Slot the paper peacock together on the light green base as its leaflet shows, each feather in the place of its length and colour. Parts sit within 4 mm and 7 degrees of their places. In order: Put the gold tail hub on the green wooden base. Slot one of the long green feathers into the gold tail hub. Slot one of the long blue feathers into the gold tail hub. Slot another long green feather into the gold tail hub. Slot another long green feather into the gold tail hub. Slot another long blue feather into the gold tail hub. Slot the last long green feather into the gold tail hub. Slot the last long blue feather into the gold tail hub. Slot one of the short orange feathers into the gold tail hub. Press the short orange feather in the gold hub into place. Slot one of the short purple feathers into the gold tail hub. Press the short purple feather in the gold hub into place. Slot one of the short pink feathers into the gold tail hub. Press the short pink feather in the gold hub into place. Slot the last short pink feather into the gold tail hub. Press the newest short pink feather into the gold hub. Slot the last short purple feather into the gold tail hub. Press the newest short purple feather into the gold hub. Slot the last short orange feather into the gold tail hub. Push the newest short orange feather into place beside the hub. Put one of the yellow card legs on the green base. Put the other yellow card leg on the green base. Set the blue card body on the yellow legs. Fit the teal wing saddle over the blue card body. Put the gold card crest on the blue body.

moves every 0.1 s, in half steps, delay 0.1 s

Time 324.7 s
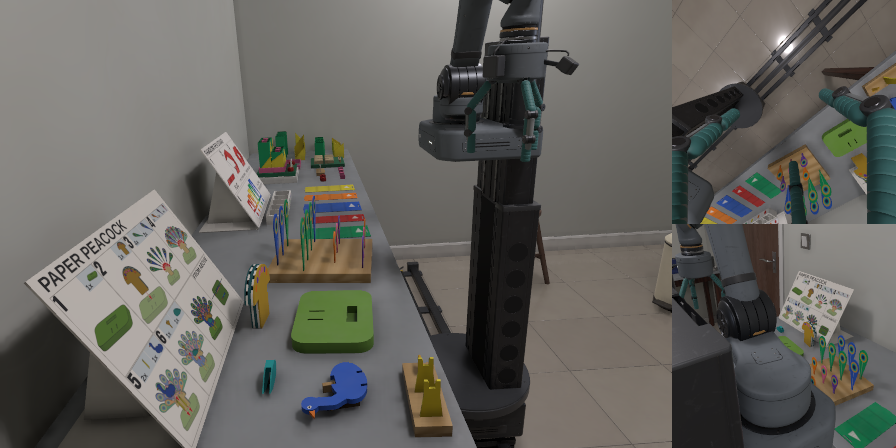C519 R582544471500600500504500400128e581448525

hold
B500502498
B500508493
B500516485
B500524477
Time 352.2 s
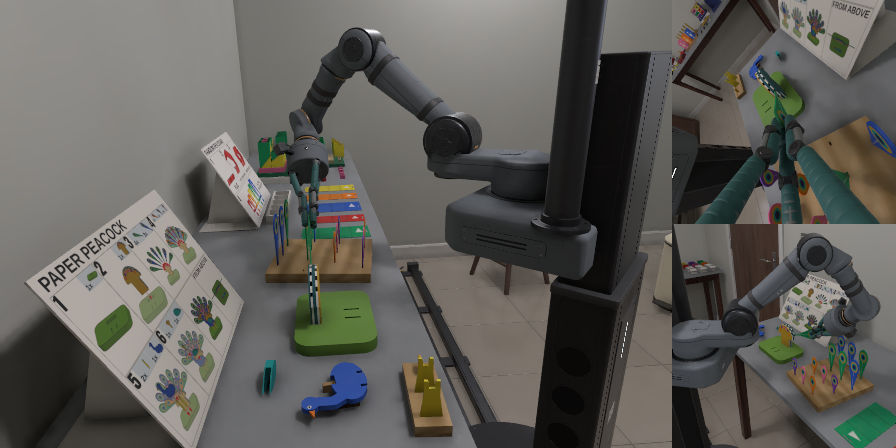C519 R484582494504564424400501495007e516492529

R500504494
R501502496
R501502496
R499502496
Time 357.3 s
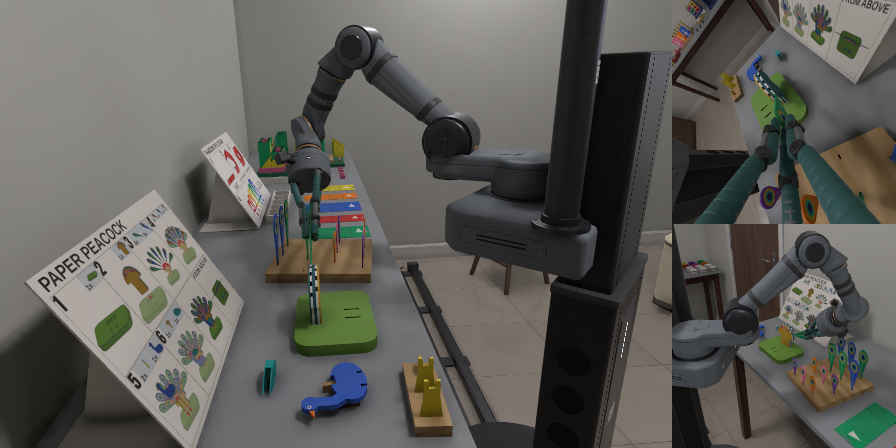C519 R484586485503565424400499495012e515491524

hold
hold
hold
R499486517
R498472534500500500506
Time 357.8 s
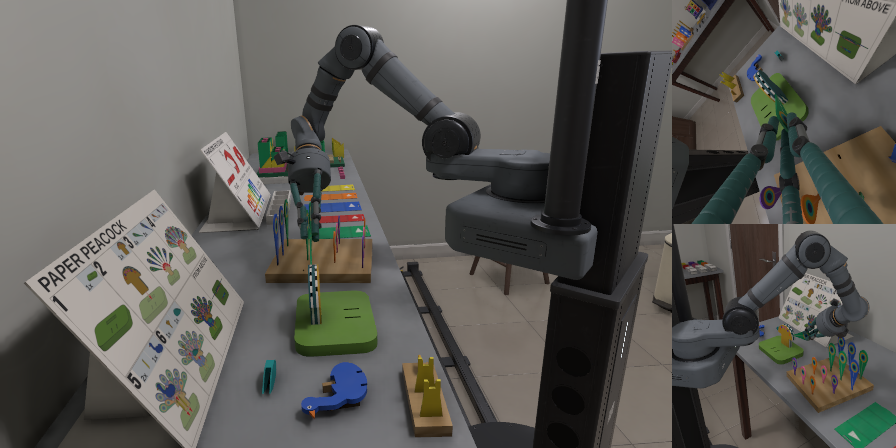C519 R484585486503565424400500495016e515491524

R489466545510500499500
R479468546522502497509
R466472544539504496500
R452474542553506496500
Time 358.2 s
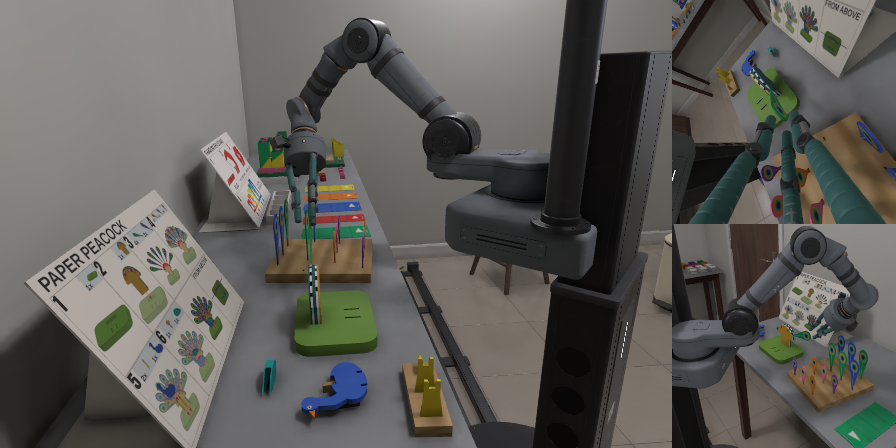C519 R481578496503574433400501497026e519488524

R446472542560508498500
R445474540560508498500
R449482539556508499500
R455492537551508501500
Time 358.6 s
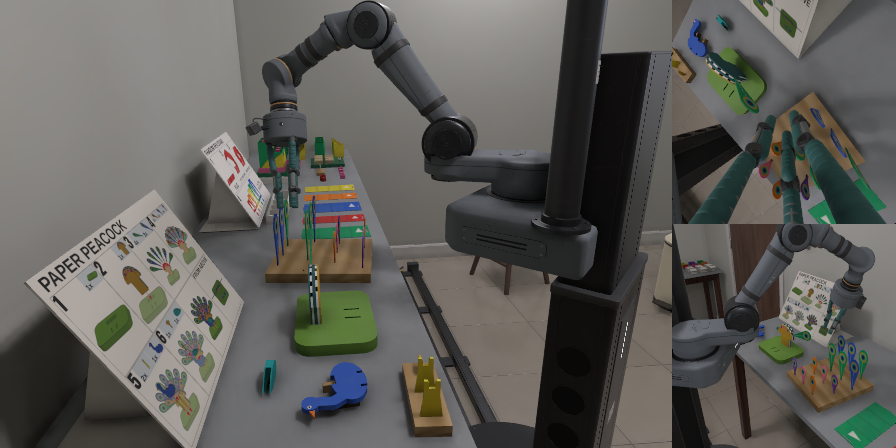C519 R470572505502595470400503504026e521481511

R461504531542506501500
R472512524532506501500
R481514514520504502500
R492510507509500501500
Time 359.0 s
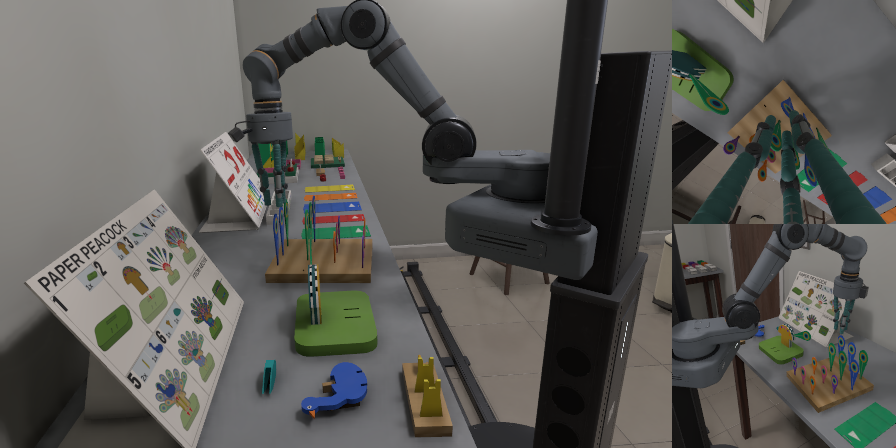C519 R462573511501600497400501509026e517482501

R499504503504500501500
hold
hold
hold
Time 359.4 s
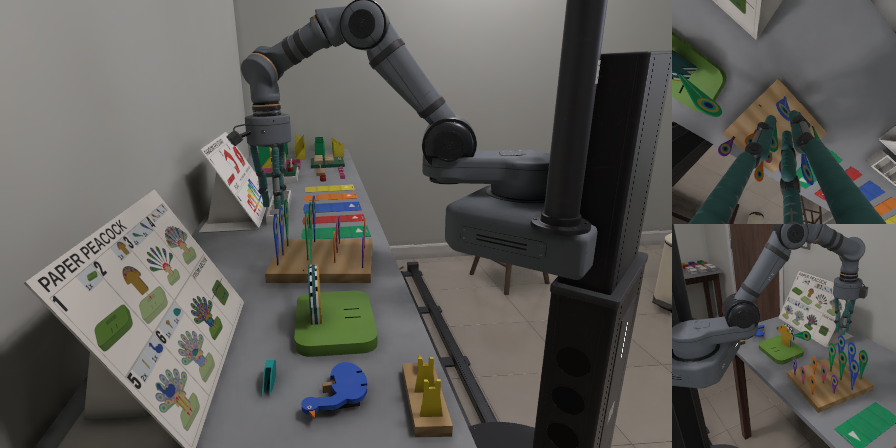C519 R462574512500600500400500510026e517482500

hold
R501524497501500504497
R503548495502500506496
R501552497501500504500
R500544500
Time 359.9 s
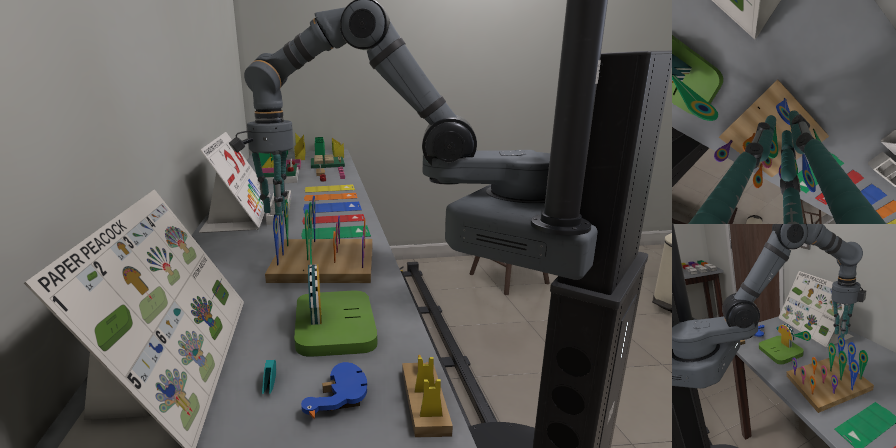C519 R462579511498600501400498510023e517482499

R500526500
hold
hold
R500498500500500500496
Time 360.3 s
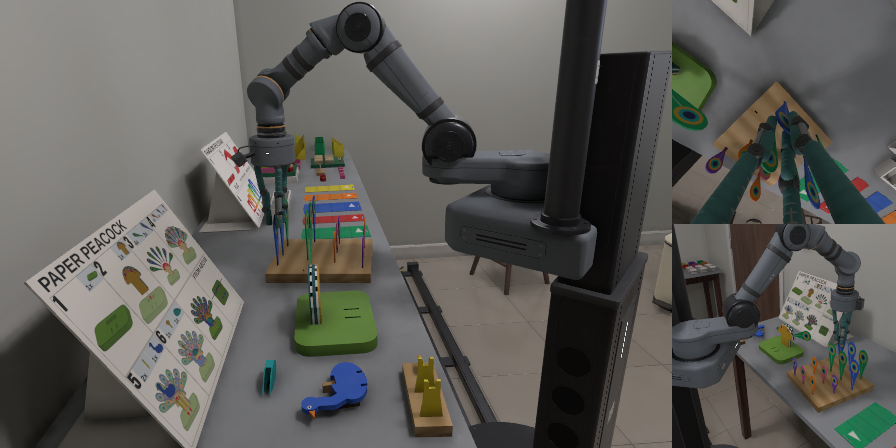C519 R462585511497600501400497510022e515483499

hold
hold
R500500500500500500488
hold
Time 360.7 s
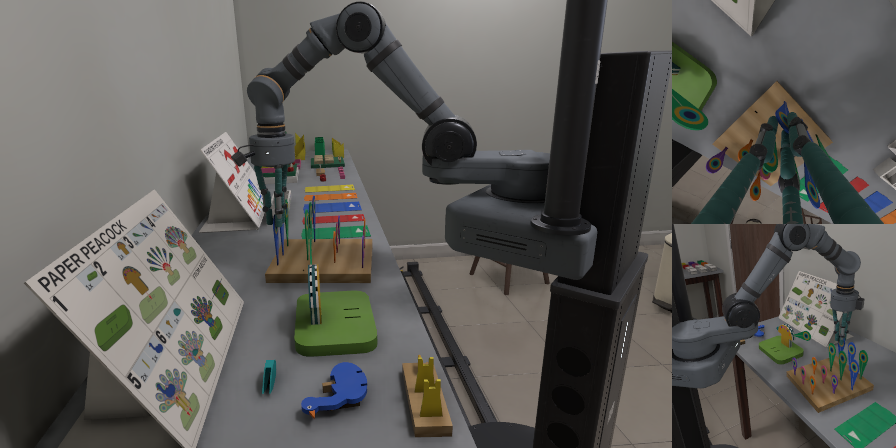C519 R462585511497600501400497510018e515483499

hold
hold
hold
R502500499500500500497
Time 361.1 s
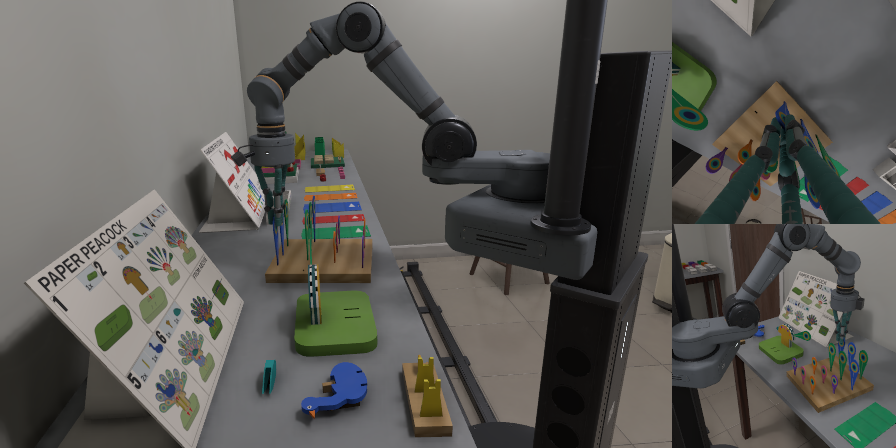C519 R462585511497600501401497510008e515483499

hold
hold
R500478500
R503454497497500499500
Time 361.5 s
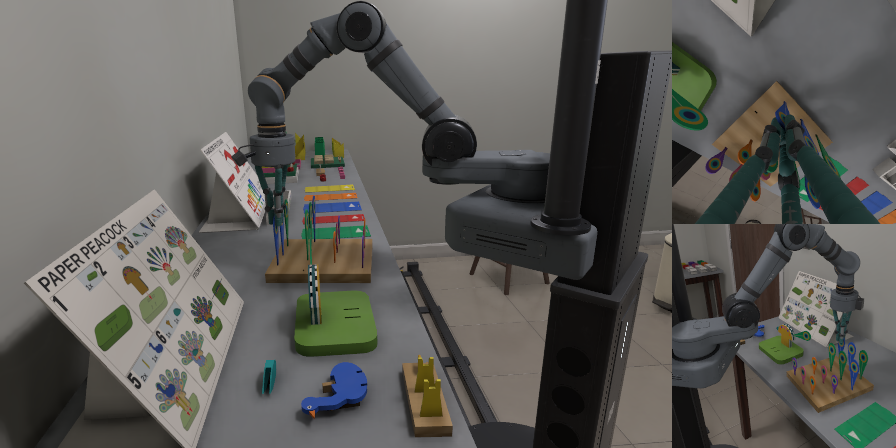C519 R462585511497600501401497510007e515483499

R521442481480496498500
R541440462461492497500
R552436450447488498500
R559432442438488496500
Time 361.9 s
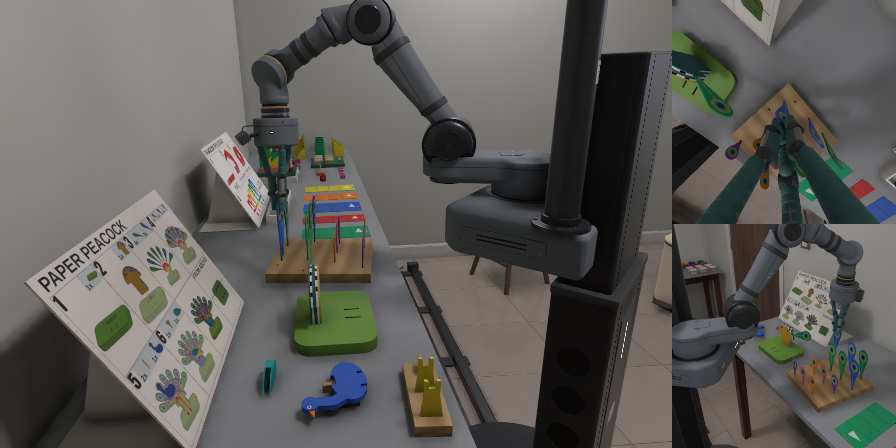C519 R467574507498599487400499507007e521479502

R561436439436488497500
R557446440439488498500
R547476443448490500500
R535510451460494500500
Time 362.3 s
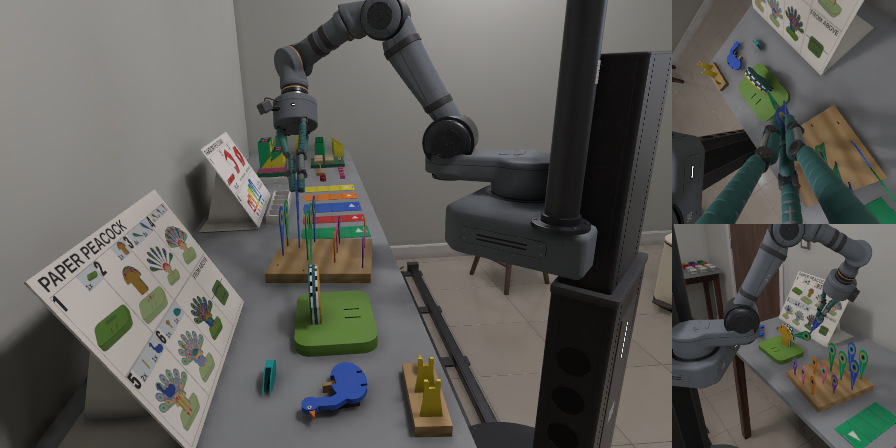C519 R479560494502584446400501498007e528477513

R521528460477498499500
R509528470
R502520480
R501512489500498500500
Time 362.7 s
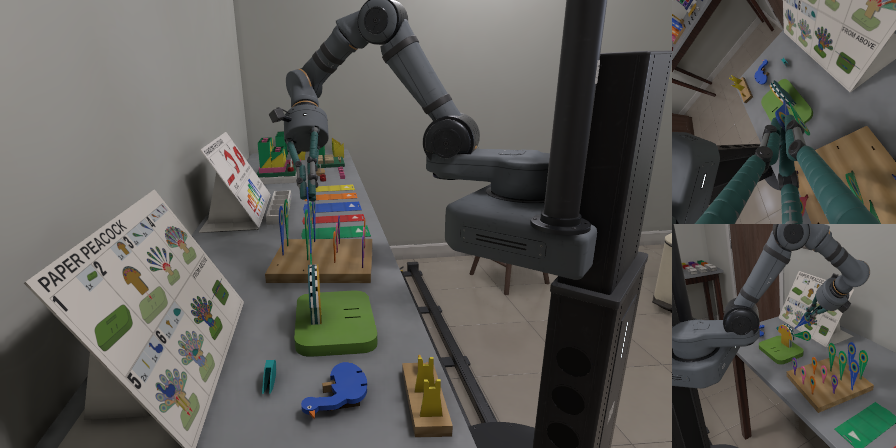C519 R484564485504572431400500495007e527479516

R500508494
R501504496
R501502497
hold
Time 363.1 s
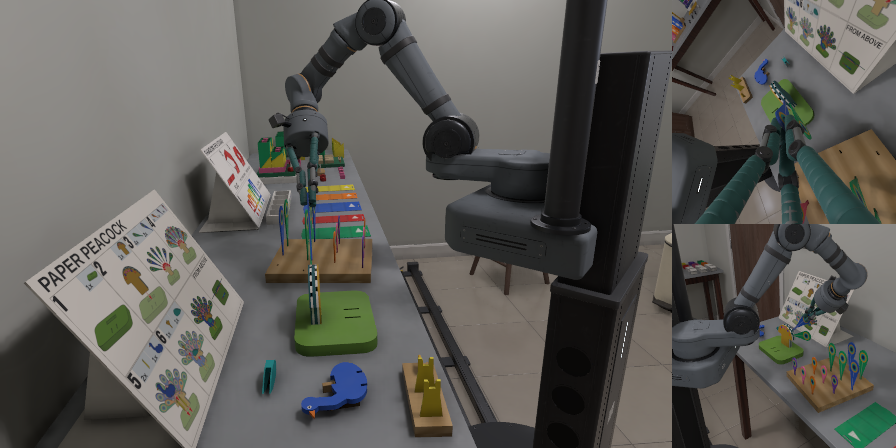C519 R485566484504572431400500494007e526479515

hold
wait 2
R499502498
R496504495
R496506493
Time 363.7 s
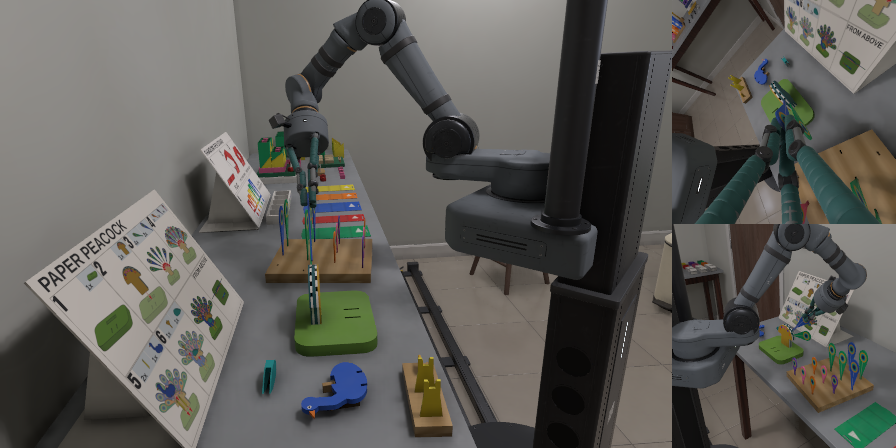C519 R485567483504572431400500494007e526479515

R498506494
R499504496
R499504496
R499504496
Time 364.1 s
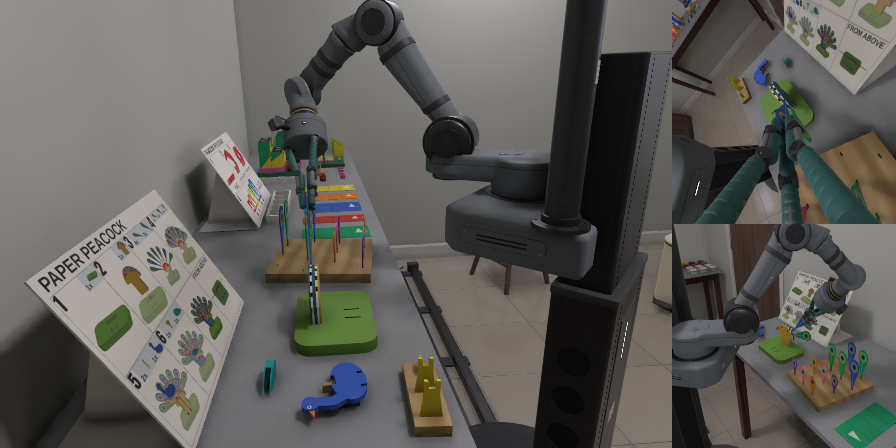C519 R484568482504572431400500494007e525480514

R501502496
R501502497
R501504497
R501504496
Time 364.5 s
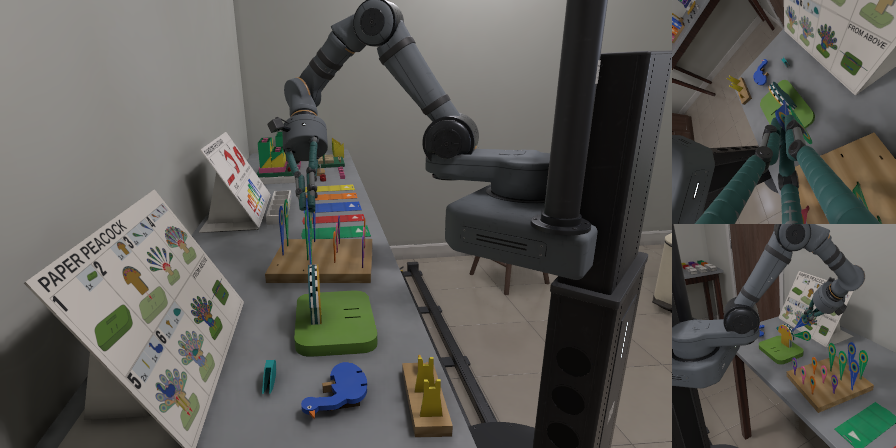C519 R484568481504572431400500494007e525480514

R499504496
R499502498
R499502498
hold
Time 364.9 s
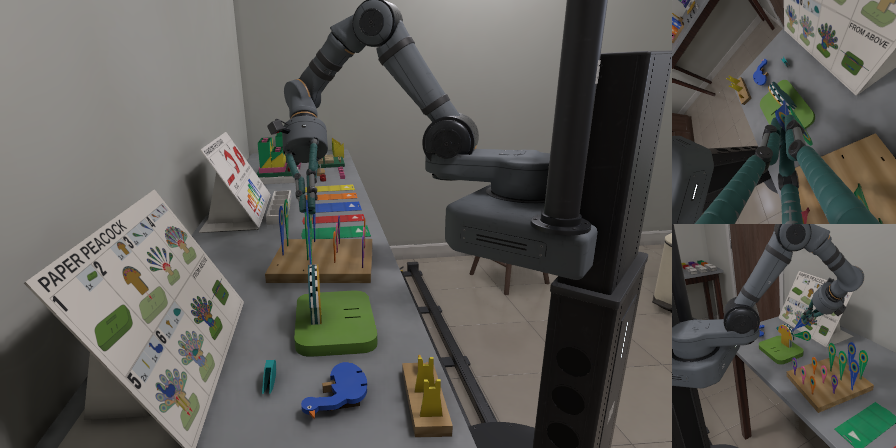C519 R484569481504572431400501494007e524480514

hold
hold
R502508493
R504516486501502502500
R503518482
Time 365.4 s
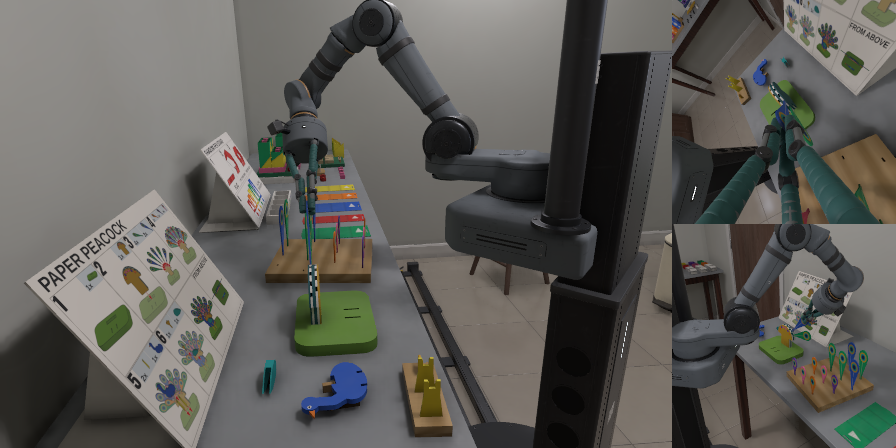C519 R484570480504572431400500494007e524480513

R502516485
R501510491
hold
hold
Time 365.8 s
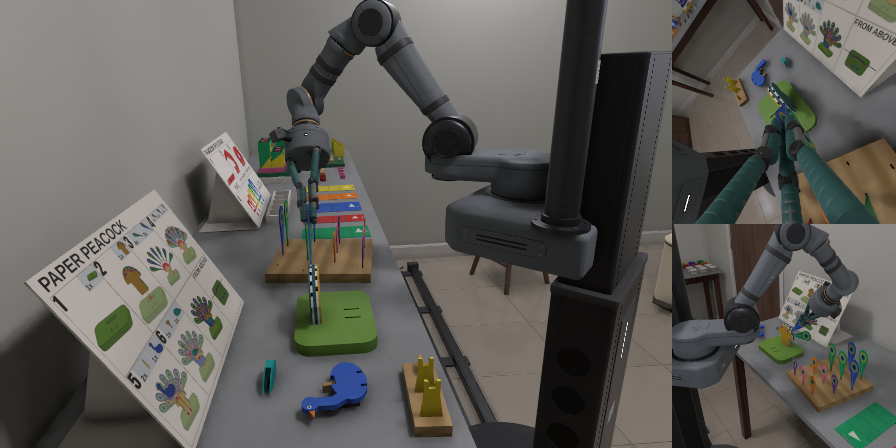C519 R485573477503572431400500495007e523480512

hold
hold
R500502500500500500509
hold
R500500500
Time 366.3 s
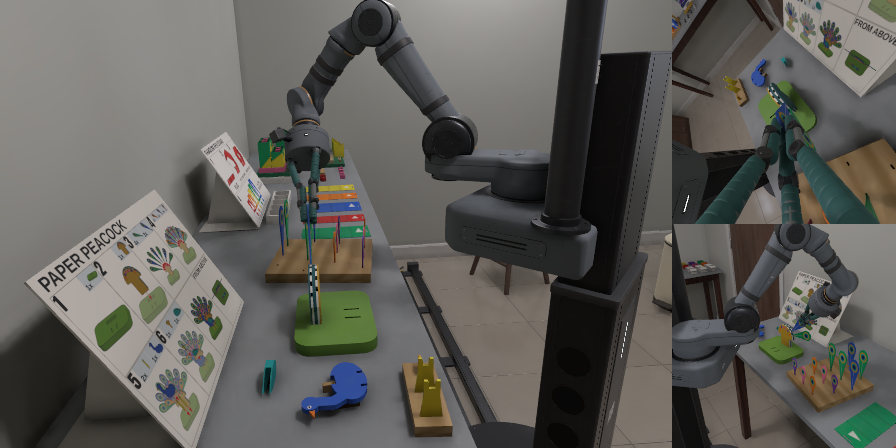C519 R485573477503572431400500495009e523480512

hold
hold
hold
R500484515
R499470532502500499506
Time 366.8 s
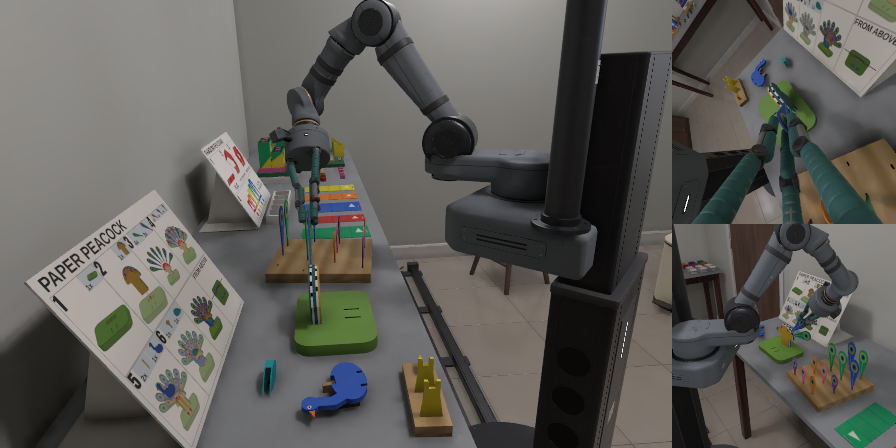C519 R485573477503572431400500495016e523480512

R498468553508502500500
R495480571518504498509
R494498594533506498500
R495514611545506496500
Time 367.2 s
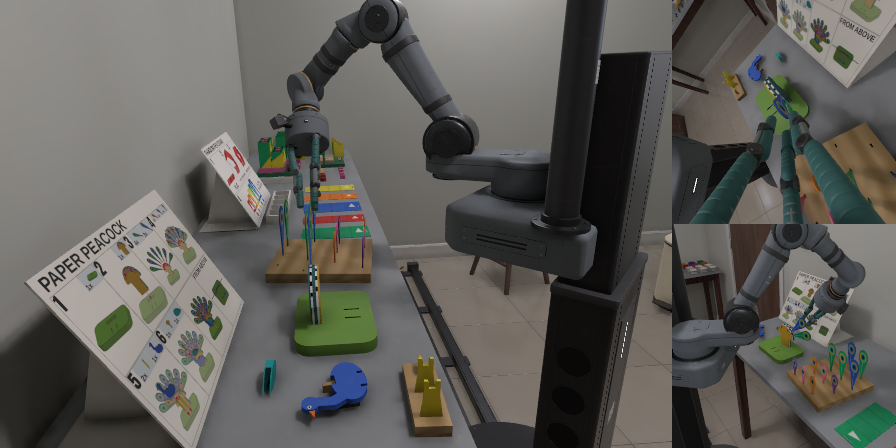C519 R484567488502577436400500497025e528478514

R493520619553508496500
R493522618554508498500
R492520609550508499500
R492518603546508500500
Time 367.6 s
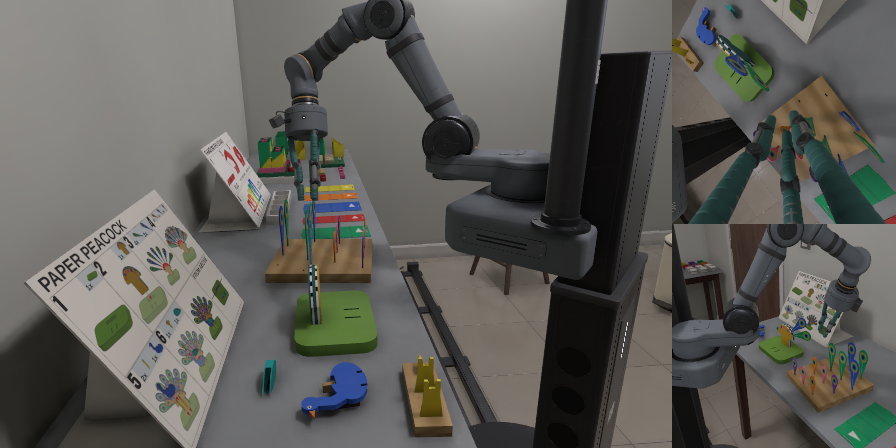C519 R483571516501596472400502504025e530476513

R495514583538508501500
R496510562530506501500
R497506537519502500500
R499504517510500499500
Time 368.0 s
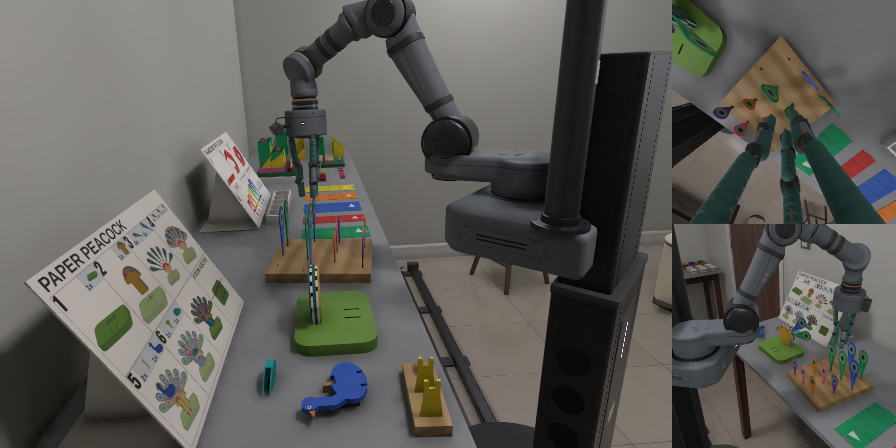C519 R482574531500600495400500509025e530476512

R500502506506500500500
R501502502
hold
hold
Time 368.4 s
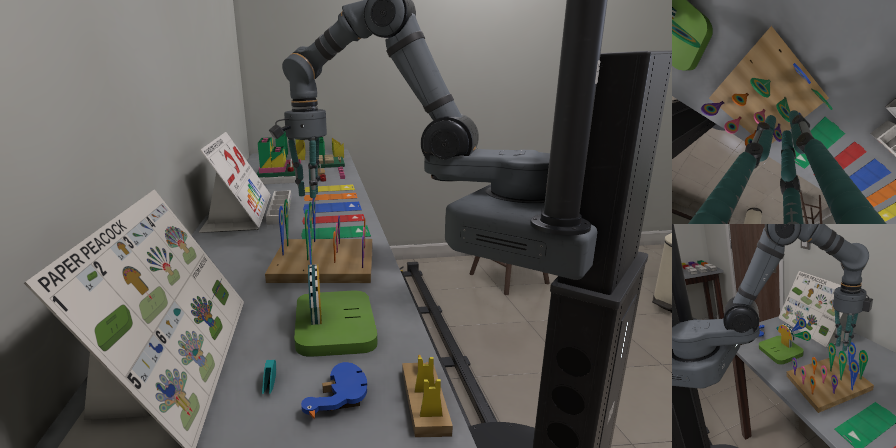C519 R482574534500600500400500509025e530476511

R503524501501500504497
R504546501504500507500
R504552501
R500546500
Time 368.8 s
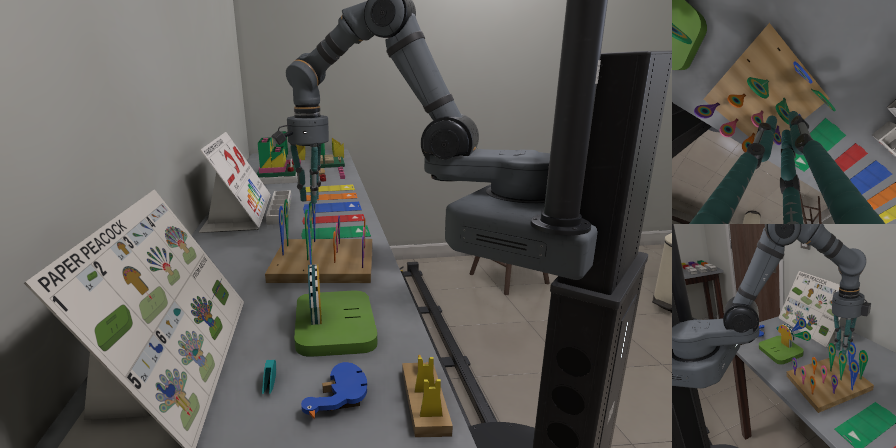C519 R482579534497600501400497510022e530476511

R498526501
R500508500
hold
R502498499500500500496
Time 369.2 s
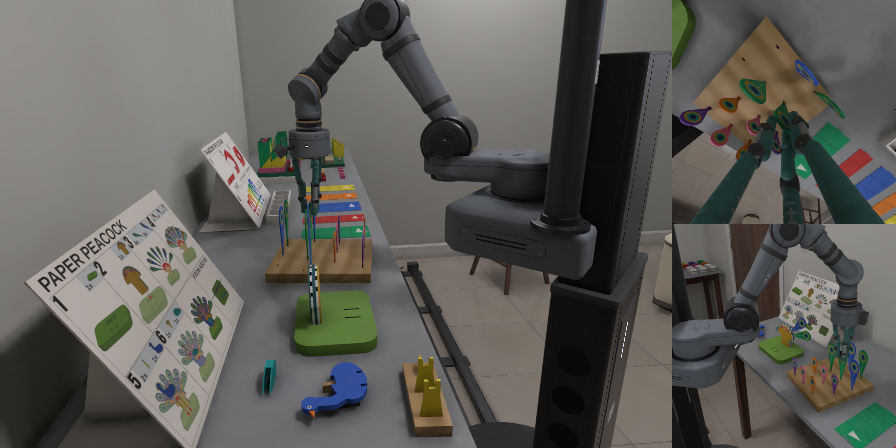C519 R482586534497600502401497509022e528477512

hold
hold
R500500500
R500500500500500500488
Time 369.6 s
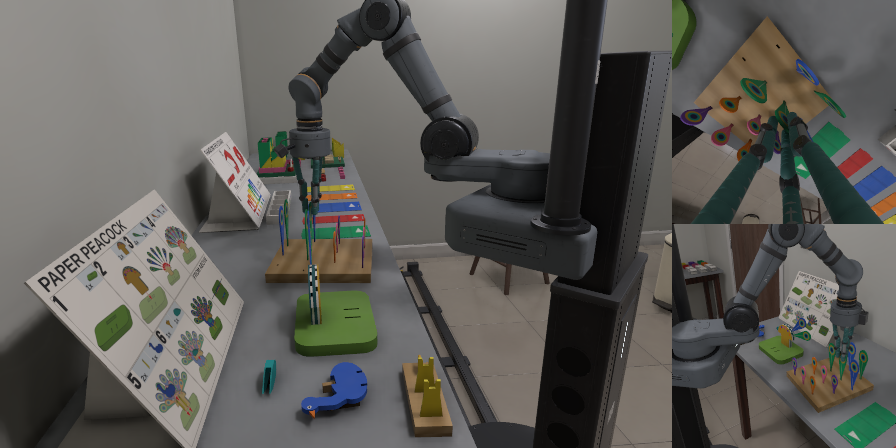C519 R482586534497600502400497509019e528477512

hold
hold
hold
R500500500
